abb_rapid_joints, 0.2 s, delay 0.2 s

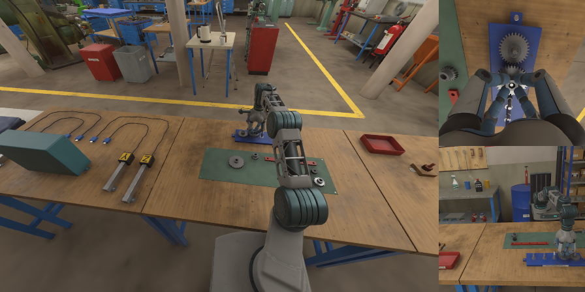R joints 19 -26 58 44 3 78 48, 745 8 63, 1 -1 -100, 72 -69 2, 19, tips 0 -19 156, 19 0 157, 0 19 157, -19 0 157. Torso joints 588. Base. Camera 19 169 696, 67 5 -74, 7 -100 0
MoveAbsJ [18.8,-26.1,57.6,44.0,2.8,77.7,48.1], vmax, fine, tool0;
g_MoveTo 18.8;
Set_thumb [0.0,-18.7,156.3];
Set_index [18.8,0.0,156.8];
Set_middle [0.0,19.1,156.9];
Set_ring [-19.0,0.0,156.8];
Set_torso [588.1];
Set_base [0.0,0.0,0.0];

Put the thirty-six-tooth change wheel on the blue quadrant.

MoveAbsJ [19.0,-26.3,58.8,44.8,2.5,75.8,48.5], vmax, fine, tool0;
g_MoveTo 3.9;
Set_thumb [0.0,-1.7,147.3];
Set_index [-9.0,0.0,139.7];
Set_middle [0.0,-8.9,138.9];
Set_ring [8.7,0.0,139.7];
